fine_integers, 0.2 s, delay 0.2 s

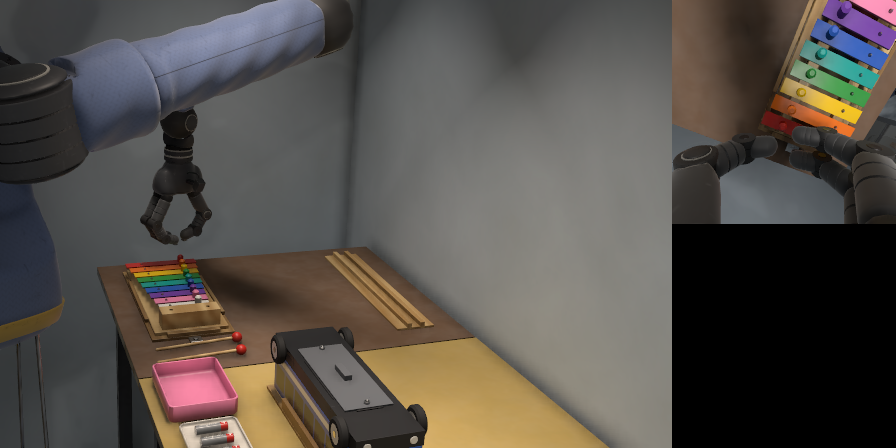R 662 166 80, -1 0 -100, -99 15 1, 14, tips 0 -19 159, 15 18 160, -15 17 160. Base. Camera -519 -1241 719, 74 60 -31, 65 -76 6
66226,16617,8031,20483,-23737,-65,1446,0,-1919,15867,1517,1822,15978,-1517,1731,15958,0,0,0

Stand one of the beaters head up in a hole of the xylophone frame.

65603,16765,8456,20510,-23758,8,1457,0,-1908,15868,1517,1810,15987,-1517,1698,15946,-5769,1561,-16
